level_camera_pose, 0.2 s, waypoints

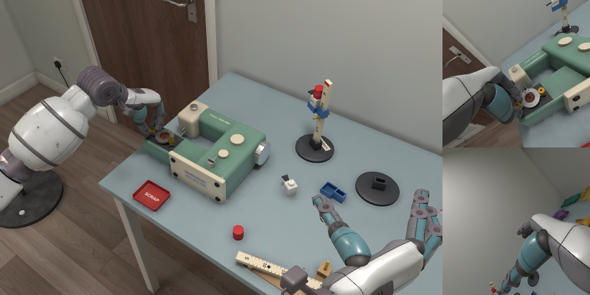R 209 481 338, 12 15 98, 99 -13 -10, 119, tips 21 -14 152, 30 130 154, 6 130 155. L -233 822 876, 2 100 1, -62 2 -78, 10, tips 21 -40 153, 34 -70 155, 9 -69 154. Base. Camera 931, -2 72 69, 100 2 0
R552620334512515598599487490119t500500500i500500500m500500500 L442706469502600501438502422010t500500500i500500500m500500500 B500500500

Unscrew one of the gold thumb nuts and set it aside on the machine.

L441706469502600501438502422000t501483495i498510497m499508496
